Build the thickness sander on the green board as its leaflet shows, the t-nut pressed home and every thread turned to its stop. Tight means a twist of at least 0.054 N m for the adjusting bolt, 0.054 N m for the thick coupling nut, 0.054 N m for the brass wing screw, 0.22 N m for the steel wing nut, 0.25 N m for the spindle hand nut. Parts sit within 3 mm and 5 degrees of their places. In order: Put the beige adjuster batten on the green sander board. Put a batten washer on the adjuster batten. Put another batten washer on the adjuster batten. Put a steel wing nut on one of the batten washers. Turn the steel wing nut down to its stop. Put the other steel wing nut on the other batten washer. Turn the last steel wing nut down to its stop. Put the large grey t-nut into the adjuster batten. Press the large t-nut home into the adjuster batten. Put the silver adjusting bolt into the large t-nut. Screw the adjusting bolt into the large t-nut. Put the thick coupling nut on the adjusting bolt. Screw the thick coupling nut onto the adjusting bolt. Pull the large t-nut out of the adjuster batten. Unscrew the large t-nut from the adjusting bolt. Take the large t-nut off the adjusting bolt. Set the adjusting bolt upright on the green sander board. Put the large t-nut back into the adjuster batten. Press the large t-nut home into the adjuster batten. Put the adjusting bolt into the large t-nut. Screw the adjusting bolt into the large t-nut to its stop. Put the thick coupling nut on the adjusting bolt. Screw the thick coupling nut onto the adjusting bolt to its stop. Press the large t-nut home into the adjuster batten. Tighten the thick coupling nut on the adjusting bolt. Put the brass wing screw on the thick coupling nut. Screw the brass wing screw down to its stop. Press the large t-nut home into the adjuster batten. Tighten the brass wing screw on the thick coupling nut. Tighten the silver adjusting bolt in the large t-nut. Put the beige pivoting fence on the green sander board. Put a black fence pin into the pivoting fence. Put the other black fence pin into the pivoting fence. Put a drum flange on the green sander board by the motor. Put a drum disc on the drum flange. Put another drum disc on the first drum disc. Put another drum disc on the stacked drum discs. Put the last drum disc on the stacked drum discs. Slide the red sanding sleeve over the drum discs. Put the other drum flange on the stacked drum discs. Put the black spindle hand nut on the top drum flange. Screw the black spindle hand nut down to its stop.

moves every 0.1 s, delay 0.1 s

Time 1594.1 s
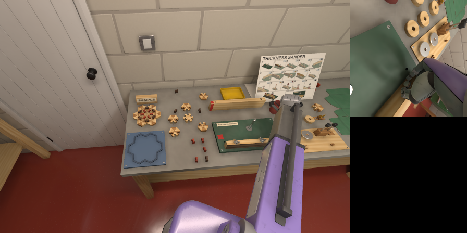C552 R631694362455579458586550502007t515529622i515566623m506537587r492530577l482532570e617636358

R500501499500500497500t500503499m500500499r499501500
R497500498501500482500t501506498i501493499m500499497r499500498l501500498
R494499498503499465500t502509496i502489497m500498496r500499496l501499496
R491498498504499454500t502511496i502489497m500498496l502499496
R490499498504499451500t501513496i502488497m500498496r500499496l502499496
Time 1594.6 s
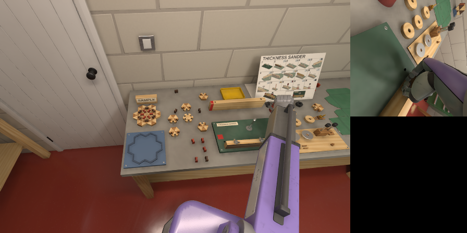C552 R631695362473587458595530502000t515533621i516562622m506536585r491530576l482532568e606637357

R491501499504499451500m500498496r500499496l502500496
R492502499504499454500t501511497m500499496r500499496l501499496
R494501499503499469500m501499496r500499496l501499496
R497501499501499486500i501487496m501499496r500499496l500499496
Ri502486496m500499496r500499496
